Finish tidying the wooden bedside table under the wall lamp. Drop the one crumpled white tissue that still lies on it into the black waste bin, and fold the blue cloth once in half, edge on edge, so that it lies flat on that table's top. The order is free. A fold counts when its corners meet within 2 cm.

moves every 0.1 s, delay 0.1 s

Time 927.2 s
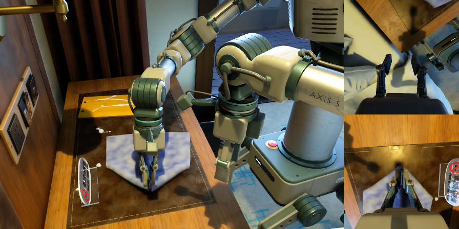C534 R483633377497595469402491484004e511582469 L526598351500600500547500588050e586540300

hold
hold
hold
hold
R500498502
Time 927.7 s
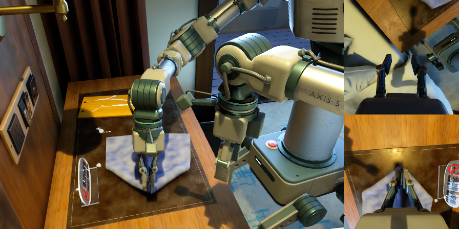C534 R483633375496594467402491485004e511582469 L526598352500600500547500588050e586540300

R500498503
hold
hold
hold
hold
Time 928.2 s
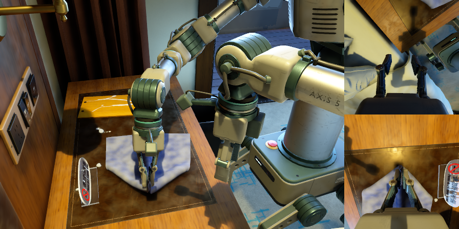C534 R482633376496594467402491485004e511582469 L526598352500600500547500588050e586540300

R501499501500500500540 L499501509500499500500
R501500501500500500540 L497503517500497500500
R500500501500500500540 L496504522500496500500
R500498501500499501530 L497505523500495500500
R500489505501496502500 L497505523500495500500
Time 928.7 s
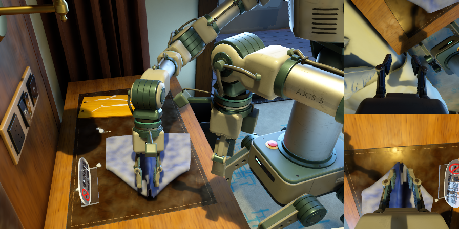C534 R482634376496595468402491485029e512582469 L525599356500600500545500589050e581542302

R499479510502493503500 L496504523500495500500
R496472515504489503500 L496504523500495501500
R494471519506485504500 L497505523500496501500
R491479520506484505500 L497505522501496500500e483504511
R490490520506484505500 L496505522501495500500
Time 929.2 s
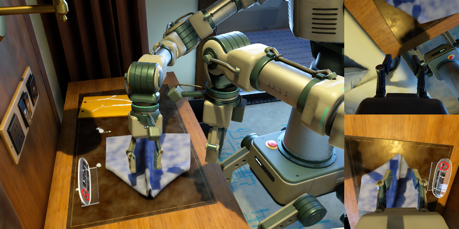C534 R480624382496596472406486468050e507577473 L522603369500600500536500593050e571545307

R488497521506483505500 L496505522500495500500
R487498522506483505500 L496505523500496500500
R487499523507484505500e493489508 L496505523500496500500
R487499522506484506500e493489508 L497505523500495500500
R487500522506484505500 L496506524500495501500
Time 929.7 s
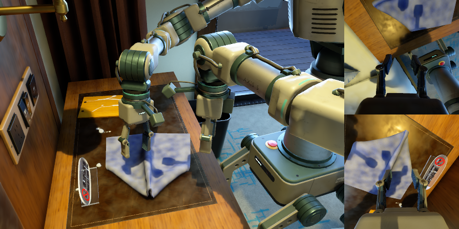C534 R475622392494598481421484441050e503571479 L520606380500600500528500596050e562548314

R487499522506484505500 L495508527501495503500
R487499523506483505500 L494510532501494504500
R487499523506483505500 L494511535501492504500
R487500522506484506500 L494511536501492504500e481511526
R486500522506484506500 L493511536501493505500e481509528
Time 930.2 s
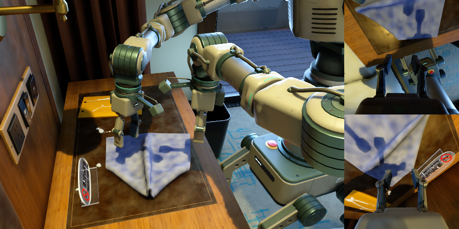C534 R466622405488599490448485416050e500567486 L516612397496600500516500599050e552554325

R487500522506484505500 L493512536500493505500
R487501522506484505500 L494513536501493504500
R487504522506484505500 L494515534501493504500
R486508522506484506500 L494517532501494504500
R486515523506484506500 L495522528
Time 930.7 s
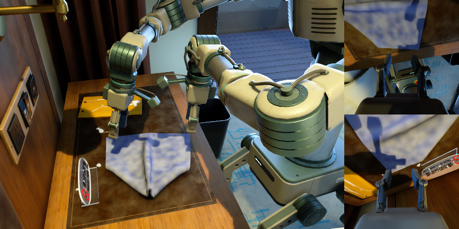C534 R458624417480598496477492403050e499564493 L512620416489599500502500600050e543561341

R487519522505486505500 L496526523
R490516517504490503500 L497521516500500501500
R494509511503493502500 L499513510
R498503506 L501506504
R500500501500499501500
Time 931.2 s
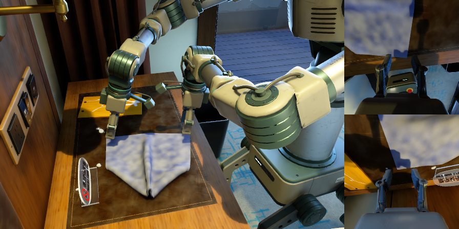C534 R452632427473596499501500400050e500565499 L510632428486599499499501600050e541568353

R501498499
hold
hold
hold
R501498499
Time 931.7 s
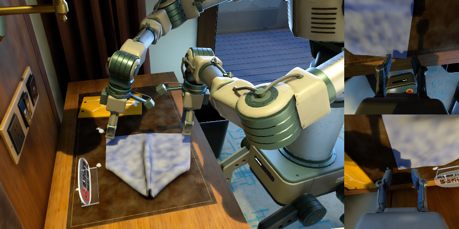C534 R452633427472596499502500400050e500566499 L510633428486599500499500600050e541569353

R502498498 L501498498
hold
hold
hold
R500502500500498500500 L500503500500501500500
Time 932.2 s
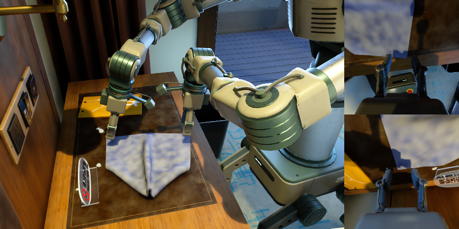C534 R452633427472596499502500400050e500566499 L510633428486599500499500600050e541569353

R499508502501495500500 L500509501500502500500
R498512502501494500500 L501513501500502500500
R499512501 L501513500
R500509501 L501510500501501500500
R500504500 L501505500
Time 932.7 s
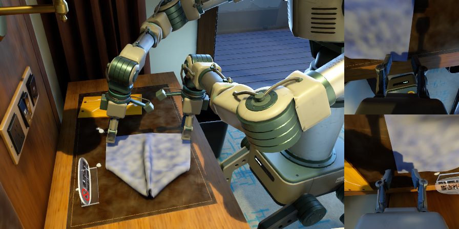C534 R451638428473596498508501400050e500567499 L510638428486599500501500600050e542571354

R500501500 L500502500
R500501500 L500502500
R500501500
R500501500 L501501499
hold
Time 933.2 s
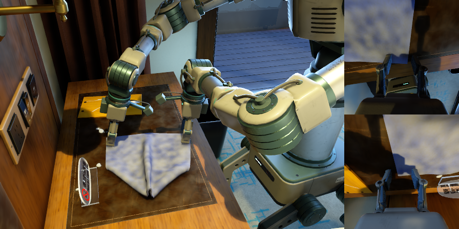C534 R450640428473596498508500400050e501568498 L509641428486599501502500600050e543572354

R501500500
R501500500500500500500 L500499500
hold
hold
hold
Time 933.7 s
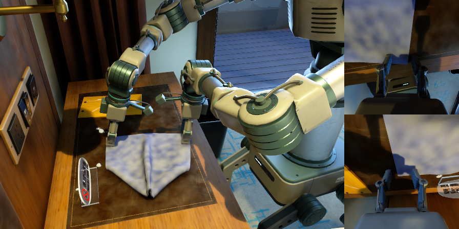C534 R450640428473596498508500400050e501569498 L509641428486599501502500600050e543573354

R501501500 L501500500
L500501500
L500502500
hold
hold
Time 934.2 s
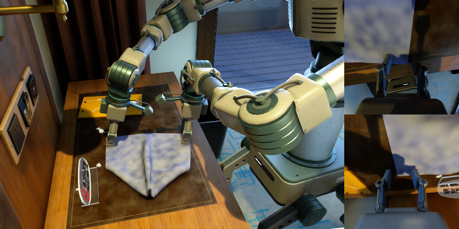C534 R450640427472596498508500400050e501569498 L509641428486599500502500600050e543573354

R500501500501500500483 L501502499500500500483
L501501498
R501501499501500500466 L501501499501500501469
L500502499
R501502500501500500490 L501503499501500500490
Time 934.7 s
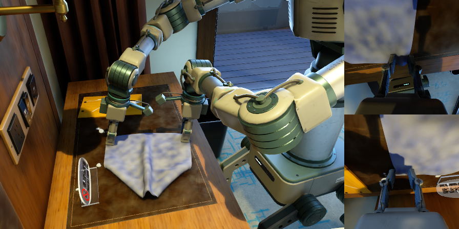C534 R450640427472596497508500400026e501569497 L509641427486599499502501600024e543573354

R501503500501500500492 L501502499501500500492
R501502500501500500492 L501502499501500500493
R501502500501500500492 L501501499
R501502500500500500495
hold
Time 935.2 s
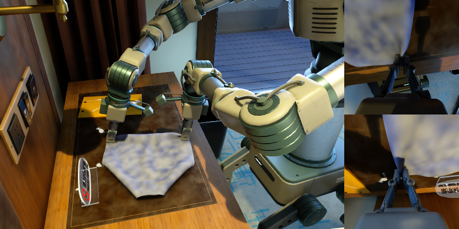C534 R450640426472596498509500400007e501569497 L509641427486599500502500600007e543573353

hold
R501501501501501500500
hold
hold
R503485503500503499500 L503483494500503500500
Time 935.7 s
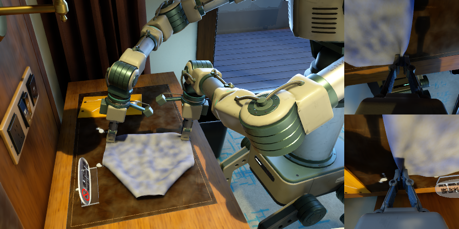C534 R450640426472596498508500400003e501569497 L509641427486599500502500600007e543573353

R506470506499507498500 L506466489500507500500
R510459507498511497500 L508458484500511500500
R514459509498515496500 L511460479500514500500e502475473
R516461510497517495500 L511462476500516500500e505473470
R517463511497518495500 L510463475500516499500
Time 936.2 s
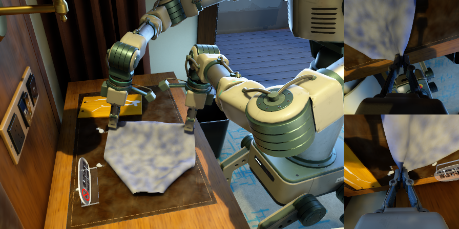C534 R453628429475597498496497400003e499564503 L512628422486599502514500599007e543564343

R518463511497518495500 L509464476500517499500
R520465510498518495500 L509465476500517500500
R521466509498519494500 L507466476500517500500
R522467510497519494500 L506468476499517500500
R523468509497518495500 L505469477499517500500
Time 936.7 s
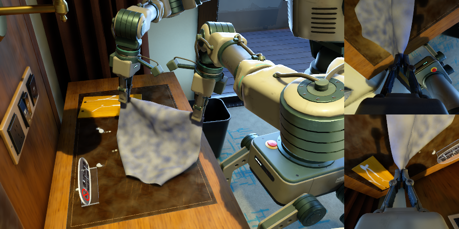C534 R464607435484599499459493409003e499559511 L517607408487599507547499588007e549551328

R524469509497518495500 L504470478500517499500
R525471508497518495500e500492508 L503472479500517499500
R526472507497519495500e500491508 L502473480499517500500e512482485
R527473506497519495500e499486508 L501475481499517500500e512483487
R528475506497518494500e499483509 L500476482500516500500
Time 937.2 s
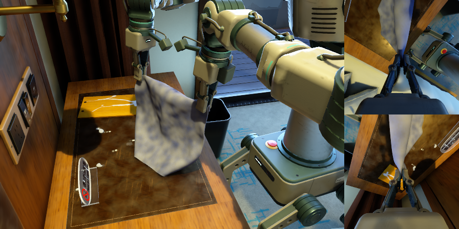C534 R475593439491600497434492426003e500555517 L518593397490599511570499571007e556541318

R529477505497518494500e499480509 L499478483500516500500
R529479504497518494500e500484509 L499480484500517500500
R530480503497518494500e501491507 L498481485500517500500
R530482502497518495500 L498483486499516500500
R528484501497517495500 L498485488499515500500
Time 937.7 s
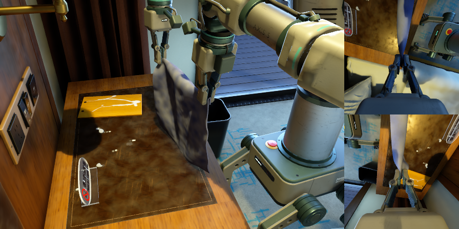C534 R492580442499600492410495456003e500546523 L518580387494599514591499542007e562535312

R525486500497515495500 L498487491500513500500
R520489500498511496500 L498490493500510500500
R514491500499508498500 L499493495499507500495
R508495500 L500496498
L501497500500501500500
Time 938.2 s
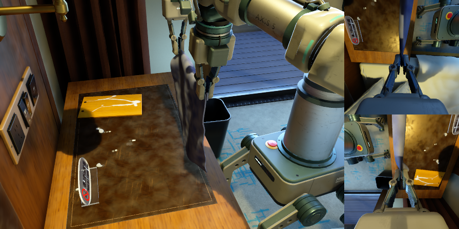C534 R503574442502599487402500479003e501545524 L516574382498599514598499521004e564533311

L501498500
hold
hold
hold
hold
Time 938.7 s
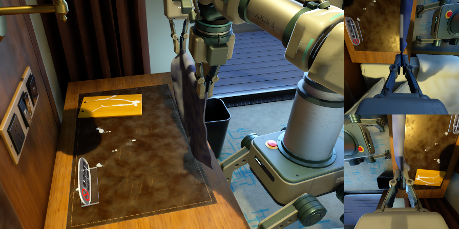C534 R504574442503599487402500479003e501545524 L516574382498599514598499520003e564533311

hold
hold
hold
hold
hold
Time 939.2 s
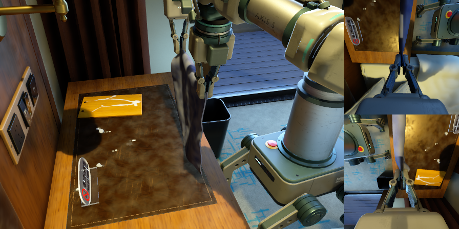C534 R504574442503599487402500479003e501545524 L516574382498599514598499520003e564533311

hold
hold
R494506498 L494507499
R487514497499501500500 L487516498
R482519496 L483521498500500501500
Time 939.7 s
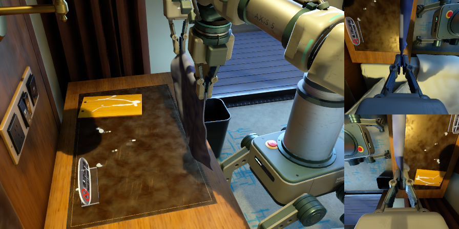C534 R503575442503599487402500479003e501545524 L515575382498599514598499520003e564533312

R479521496 L481522497
R477523495 L478524496
R474526494 L474527495499500501500e490511509
R473527494 L472528495
R473528495 L472527494
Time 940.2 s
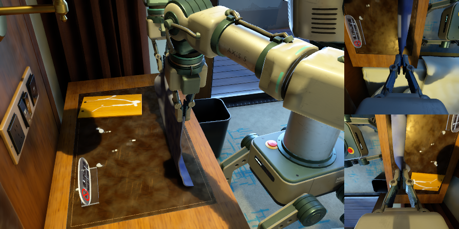C534 R491588439503599487402501480003e501552523 L503589380498599514598499520003e559540315

R472528494499500501500 L472527495
R472527494 L472528494
R473527494 L472528494
R473527494 L472527495
R473526494e497507483 L472527495
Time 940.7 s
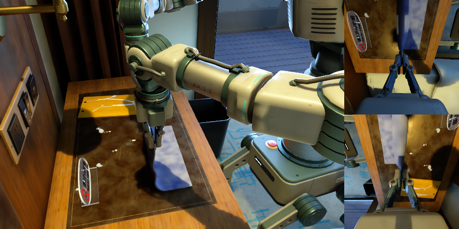C534 R475605436504599486402501480003e501558518 L487605377498599513598499520003e553547322

R474525494 L474526495
R480519495 L480520496
R487512497 L487512497
R494505498 L494505498
L499500500
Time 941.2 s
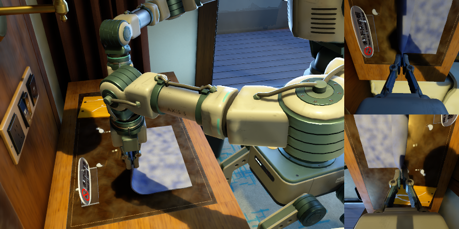C534 R463617433503599486402501480003e500561511 L475618374498599513598500520003e547553331

hold
hold
hold
R509499503501500496500 L507499502501501497500
R517499506502501493500 L514499505502502493500e497500504
